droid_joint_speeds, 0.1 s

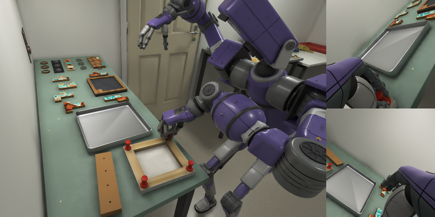R joints 77 122 -10 120 119 -65 20, 383 -354 278, 11 5 -99, 99 5 12, 96, tips 15 -12 123, 21 106 124, 4 106 125, -13 107 122. L joints 121 23 -86 123 49 -79 74, 464 -73 36, 7 -6 -100, -88 47 -9, 7, tips 15 -34 124, 24 -56 125, 6 -57 125, -10 -43 56. Torso joints 301. Base. Camera 794 345 481, -49 -69 -53, -85 52 10

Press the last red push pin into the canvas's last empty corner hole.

[0.71, -0.30, -0.66, 0.23, -0.19, 0.58, -0.08, 0.00, 0.000, 0.000, 0.000, 0.000, 0.000, 0.000, 0.000, 0.000, 0.000, 0.000, 0.000, 0.000, 0.01, 0.00, 0.01, 0.02, 0.02, -0.02, 0.00, 0.82, 0.000, 0.049, 0.000, 0.000, -0.055, 0.001, 0.000, -0.055, 0.001, 0.000, 0.011, 0.020, 0.001, 0.000, 0.000, 0.00]
